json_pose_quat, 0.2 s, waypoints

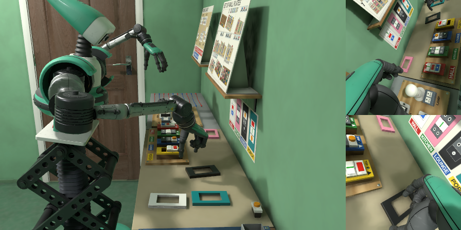R 461 -227 93, -14 7 -99, 74 67 -6, 41, tips 15 8 125, 15 85 126, 7 44 75, -10 40 66, -21 39 60. L 320 369 303, 2 0 -100, -71 70 -1, 96, tips 15 12 123, 21 -106 124, 4 -106 125, -13 -107 122, -28 -104 102. Base. Camera 369 -1270 546, 3 96 -29, 100 -3 0
{"right": {"position": [0.461, -0.227, 0.093], "rotation": [0.078, -0.404, -0.911, -0.004], "gripper": 0.041, "thumb": [0.015, 0.008, 0.125], "index": [0.015, 0.085, 0.126], "middle": [0.007, 0.044, 0.075], "ring": [-0.010, 0.040, 0.066], "little": [-0.021, 0.039, 0.060]}, "left": {"position": [0.320, 0.369, 0.303], "rotation": [0.010, -0.385, 0.923, -0.002], "gripper": 0.096, "thumb": [0.015, 0.012, 0.123], "index": [0.021, -0.106, 0.124], "middle": [0.004, -0.106, 0.125], "ring": [-0.013, -0.107, 0.122], "little": [-0.028, -0.104, 0.102]}, "base": [0.000, 0.000, 0.000]}

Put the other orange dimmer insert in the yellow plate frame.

{"right": {"position": [0.490, -0.270, 0.091], "rotation": [0.098, -0.565, -0.819, -0.036]}, "left": {"position": [0.320, 0.369, 0.302]}}
